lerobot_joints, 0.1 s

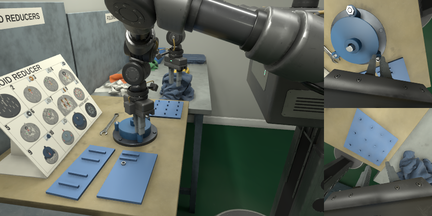R joints 116 40 -118 127 -69 9 -53, 430 -270 967, 0 0 -100, 73 -68 0, 42. L joints 111 5 -127 101 -52 14 -124, 502 81 909, 0 0 -100, -79 61 0, 12. Torso joints 722. Base. Camera 300 713 1306, 17 -89 -43, -98 -19 0
{"right_j1.pos": 115.9, "right_j2.pos": 39.7, "right_j3.pos": -118.3, "right_j4.pos": 127.4, "right_j5.pos": -69.4, "right_j6.pos": 9.1, "right_j7.pos": -52.6, "right_grip.pos": 38, "left_j1.pos": 110.7, "left_j2.pos": 5.2, "left_j3.pos": -127.1, "left_j4.pos": 101.2, "left_j5.pos": -52.0, "left_j6.pos": 13.8, "left_j7.pos": -123.9, "left_grip.pos": 11, "t1.pos": 721.6, "forward.pos": 0.0, "left.pos": 0.0, "turn_left.pos": 0.0}

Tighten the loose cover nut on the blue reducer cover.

{"right_j1.pos": 115.8, "right_j2.pos": 39.7, "right_j3.pos": -118.4, "right_j4.pos": 127.3, "right_j5.pos": -69.3, "right_j6.pos": 9.0, "right_j7.pos": -52.8, "right_grip.pos": 38, "left_j1.pos": 112.3, "left_j2.pos": 3.9, "left_j3.pos": -130.2, "left_j4.pos": 101.4, "left_j5.pos": -48.3, "left_j6.pos": 14.9, "left_j7.pos": -152.7, "left_grip.pos": 0, "t1.pos": 721.8, "forward.pos": 0.1, "left.pos": 0.0, "turn_left.pos": 0.0}
